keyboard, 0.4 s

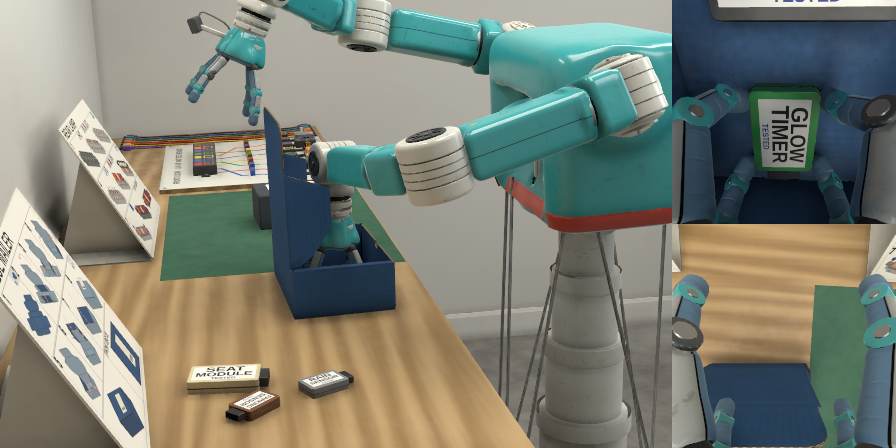R -202 248 1740, -41 91 -8, 50 30 81, 126, tips 0 -73 123, 73 0 123, 0 73 123, -72 0 123. L -29 550 1647, -5 100 -1, 56 4 83, 67, tips 0 40 123, 39 0 123, 0 -40 124, -39 0 124. Base. Camera 1372, -1 26 97, 100 4 0

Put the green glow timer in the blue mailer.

L> z20 thumb 0 12 0 index 14 0 -1 middle 0 -13 -1 ring -13 0 -1
